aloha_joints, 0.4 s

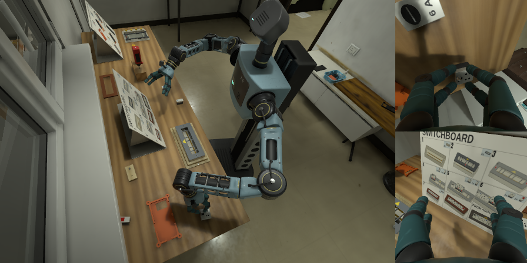R joints 32 63 -37 123 68 -43 92, 521 -139 199, 59 60 -53, 71 -70 0, 112, tips 19 -66 131, 19 66 131, -19 66 131, -19 -66 131. L joints 46 79 -62 100 72 -101 20, 345 484 54, -35 26 -90, -93 -4 35, 16, tips 19 16 131, 19 -16 131, -19 -16 131, -19 15 131. Torso joints 637. Base. Camera 462 680 933, -15 -56 -81, -99 13 9
[0.801, 1.375, -1.080, 1.737, 1.259, -1.764, 0.347, 0.14, 0.019, 0.016, 0.131, 0.019, -0.016, 0.131, -0.019, -0.016, 0.131, -0.019, 0.015, 0.131, 0.561, 1.108, -0.643, 2.155, 1.194, -0.746, 1.608, 1.00, 0.019, -0.066, 0.131, 0.019, 0.066, 0.131, -0.019, 0.066, 0.131, -0.019, -0.066, 0.131, 0.637, 0.000, 0.000, 0.000]

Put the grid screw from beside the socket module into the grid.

[0.793, 1.370, -1.086, 1.731, 1.253, -1.750, 0.350, 0.14, 0.019, 0.015, 0.131, 0.019, -0.016, 0.131, -0.019, -0.016, 0.131, -0.019, 0.016, 0.131, 0.561, 1.108, -0.643, 2.155, 1.194, -0.746, 1.608, 1.00, 0.019, -0.066, 0.131, 0.019, 0.066, 0.131, -0.019, 0.065, 0.132, -0.019, -0.065, 0.132, 0.637, 0.000, 0.000, 0.000]
